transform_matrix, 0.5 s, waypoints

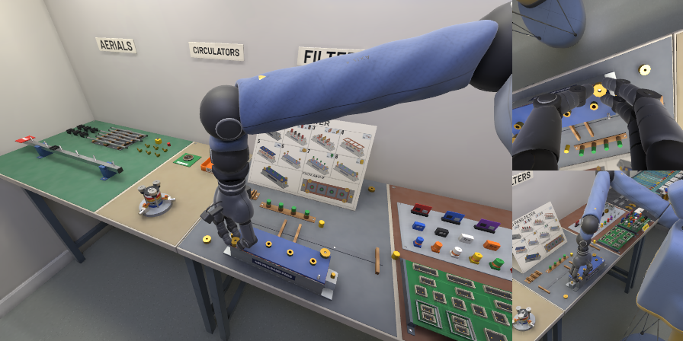R 491 203 86, 0 0 -100, 47 88 0, 11, tips 0 -18 176, 15 16 177, -15 16 177. Camera 139 27 578, 78 27 -57, 32 -95 0
matrix: -0.885 0.466 0.002 0.491 0.466 0.885 0.004 0.203 0.000 0.004 -1.000 0.086; gripper: 0.011; thumb: 0.000 -0.018 0.176; index: 0.015 0.016 0.177; middle: -0.015 0.016 0.177

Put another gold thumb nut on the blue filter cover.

matrix: -0.727 0.686 0.002 0.491 0.686 0.727 0.004 0.203 0.001 0.004 -1.000 0.086; gripper: 0.016; thumb: 0.000 -0.021 0.176; index: 0.015 0.019 0.177; middle: -0.015 0.018 0.177
